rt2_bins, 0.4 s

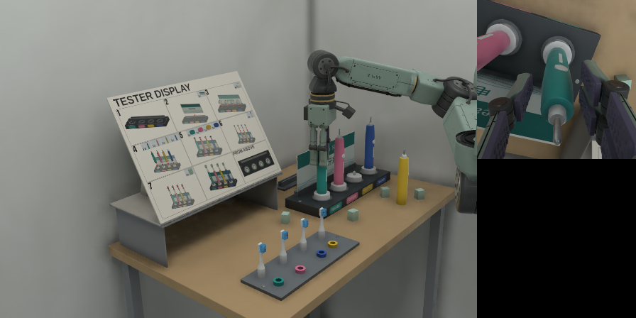R 663 -56 1003, 0 0 -100, -27 96 0, 46. Base. Camera -83 1053 1442, 66 -69 -31, -73 -68 -4

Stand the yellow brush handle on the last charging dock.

0 127 127 191 128 128 119 158 128 128 128
